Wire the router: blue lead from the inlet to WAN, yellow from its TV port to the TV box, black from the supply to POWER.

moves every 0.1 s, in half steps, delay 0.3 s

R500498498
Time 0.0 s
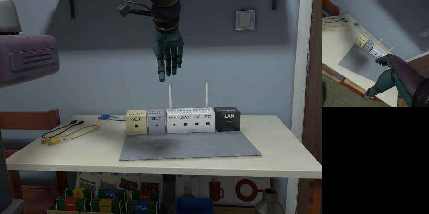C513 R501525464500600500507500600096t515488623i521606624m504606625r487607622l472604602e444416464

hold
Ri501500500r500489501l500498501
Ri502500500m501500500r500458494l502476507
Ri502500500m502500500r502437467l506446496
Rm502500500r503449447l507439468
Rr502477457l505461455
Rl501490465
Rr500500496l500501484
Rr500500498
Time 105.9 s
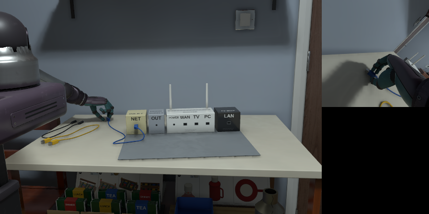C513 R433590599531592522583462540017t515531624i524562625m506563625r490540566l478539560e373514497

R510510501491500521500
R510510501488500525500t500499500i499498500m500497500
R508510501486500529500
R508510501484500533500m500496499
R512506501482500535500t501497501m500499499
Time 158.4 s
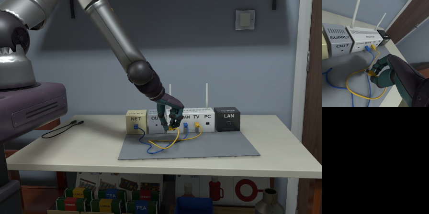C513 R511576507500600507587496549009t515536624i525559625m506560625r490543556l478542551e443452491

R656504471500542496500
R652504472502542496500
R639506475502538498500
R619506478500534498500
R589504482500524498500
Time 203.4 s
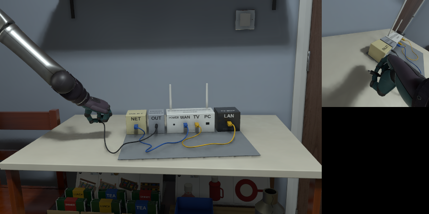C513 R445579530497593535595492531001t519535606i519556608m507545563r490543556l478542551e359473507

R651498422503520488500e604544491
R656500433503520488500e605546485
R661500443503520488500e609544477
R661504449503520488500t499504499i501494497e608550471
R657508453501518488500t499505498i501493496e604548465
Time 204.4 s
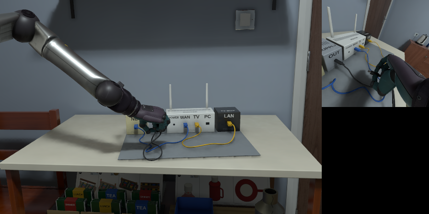C513 R503581502520591536597477506001t518535606i519556607m507545563r490543556l478542551e398491499

Rt501508497i502492496
Rt501505499i500495498m500501499
Rt501505498
hold
Rt501506497
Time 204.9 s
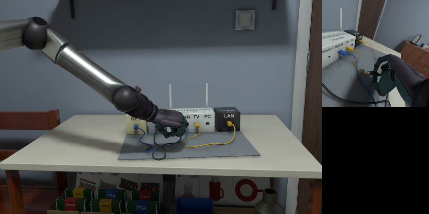C513 R511583500523591535597474502000t517534606i522555608m507545563r490543556l478542551e403494496

hold
hold
R498498500
hold
hold
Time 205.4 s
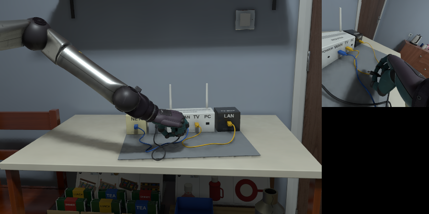C513 R512583500523591535597474502002t518534607i519555608m507546562r490543556l478542551e403494496

R497498516
R498500536502502500500
R499506570
R498514596502504500500e487514509
R498518614500506502500e487518509
R498518618500506502500e496520504
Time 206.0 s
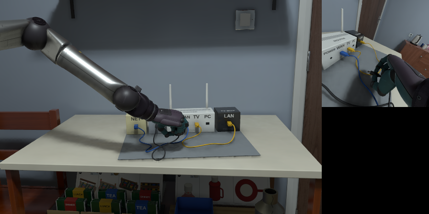C513 R511583505524590536597474502002t518534607i519555608m507546562r490543556l478542551e402494497

R497514604500506502500e500514500
R498510584e506510498
R496502564e506506498
R497500550e508504495
R498498536e508502495
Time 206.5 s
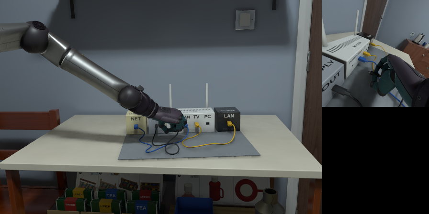C513 R512587528524591535597476498002t518534607i519555608m507546562r490543556l478542551e401497498

R500498528e508502495
R499498522e508502495
R499498518e508502495
R499498516e508500495
R499498514e506500496
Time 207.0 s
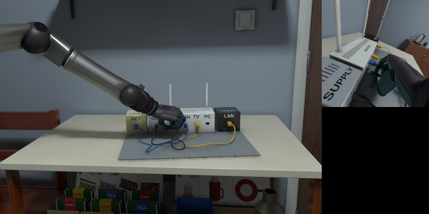C513 R511587535524591535597476498002t518534607i519555608m507546562r490543556l478542551e402498497

R499498510e504502498
Re502502500
Rt503507497i501494497
Rt503508496i501493496
Rt503509496i501492496
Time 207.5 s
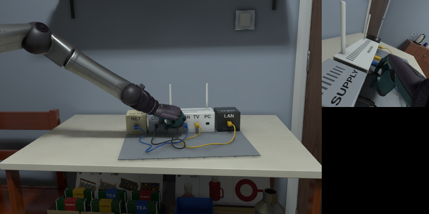C513 R512587537524591535597476498001t517534606i519555608m507546562r490543556l478542551e403498496

Rt503510495i502491495
R496498504t503513493i502489493m500499501
R495496514502500500500t504518489i503484489
R492494525t503519489i501483488
R488492531504498500500t504519489i501482487
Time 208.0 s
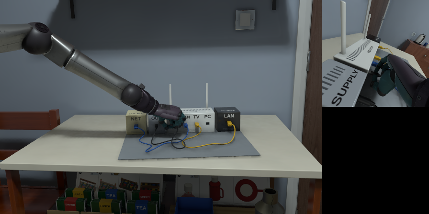C513 R512587537524591535597475497001t518535606i521555608m507545562r490543556l478542551e403498496

R488492533506496500500i503483488
R490494531508494499500
R492496527508492499500
R493496522508496499500
R491494519506502500500
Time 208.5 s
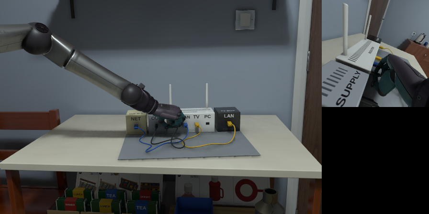C513 R511587539524590537597476497000t516535606i519555608m507545563r490543556l478542551e403498497

R491494519502506500500
R491492519496508500500
R491492519494502500500
R493492518496496500500
hold
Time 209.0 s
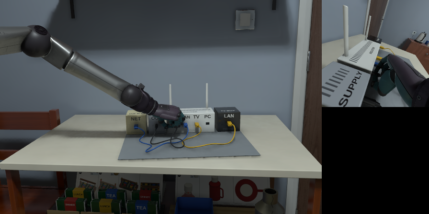C513 R511587539525589538597476495000t516535606i519555608m507545563r490543556l478542551e402500497

R493492518502494498500
hold
hold
hold
hold
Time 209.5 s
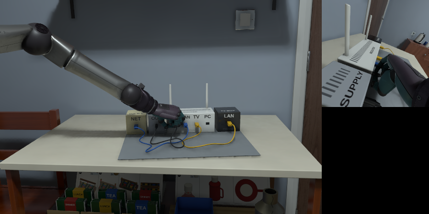C513 R511587539524590537597475496000t516535606i519555608m507545563r490543556l478542551e402499497

R495494512
R496496504
R498498496
R497498492
R497498492
hold
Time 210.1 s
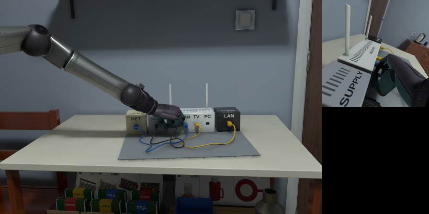C513 R511587539524590537597475497000t517535606i519555608m507545563r490543556l478542551e401500497

hold
hold
Rt504515492i503487492
Rt501505498i501495498
Rt500499500i500501500
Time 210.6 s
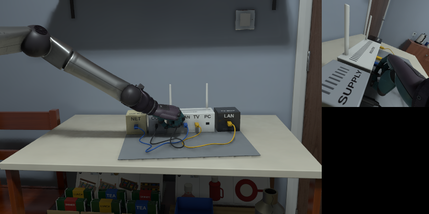C513 R511587539524589538597475497000t518535606i519555608m507545563r490543556l478542551e401500498

Rt500497500i500503500
R500500496t500495500i500505500
Rt499492500i499510499m500499505r500498504l500498504
Rt499495500i499508499m500500506r500499503l500499503
Rt499499500i499504500m500500506r500498507l501498506
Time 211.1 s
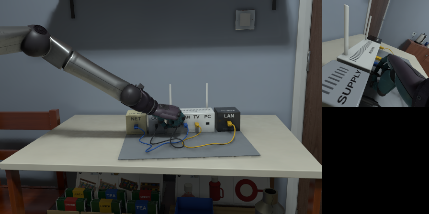C513 R511587538524589537597475497005t519532606i519558608m507545563r490543556l478542551e401500498

R498496498t500502500m500500506r500500504
R499482492t500502500i500499500r500500504l500500503
R499462480498500502500m499500504r500500502l500500502
R501432454492494505500r500500502l500500502
R503412430487488509500m500500501
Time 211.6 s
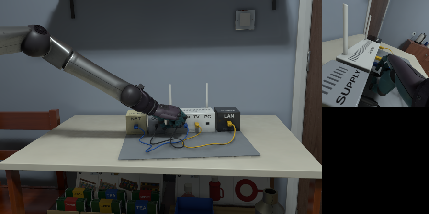C513 R511586538524589537597475497011t518528607i517565608m507544572r490541563l479539557e401499498

R503416422483484511500r500499501
R499432430483482511500r500499501
R498450440481482511500
R498456446481482511500
R502454444481480509500
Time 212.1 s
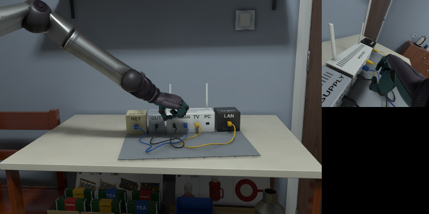C513 R512572525516594530598481507011t518529607i518565608m506544574r490540565l478539559e409476489

R504444436477476510500e601434301
R503438426473472510500
R502436416471470510500
R500438412471470510500
R498446414473472510500
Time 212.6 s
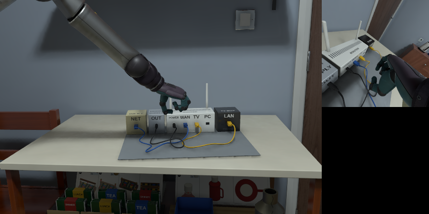C513 R512565514507598518597489521011t518529607i518565608m506544574r490540566l478539559e426460457

R497458430480478507500
R497472450486484505500
R496484472
hold
hold
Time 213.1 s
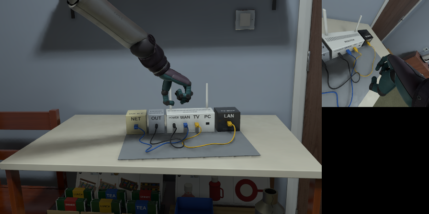C513 R512555497500600501592499539011t518529607i518565608m506544574r490540566l478539559e432456433

hold
R498498498
hold
hold
hold
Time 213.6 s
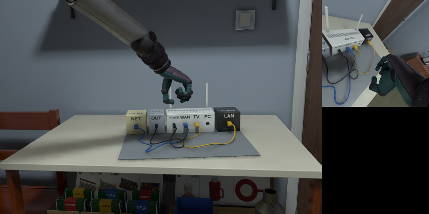C513 R512554496500600500592500540011t518529607i518565608m506544574r490540566l478539559e432456431

hold
hold
hold
hold
hold
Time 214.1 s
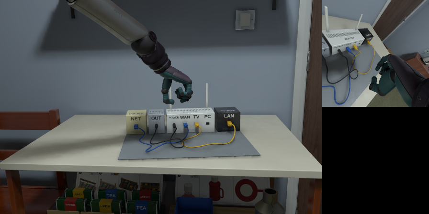C513 R512554496500600500592500540011t518529607i518565608m506544574r490540566l478539559e432456431

done
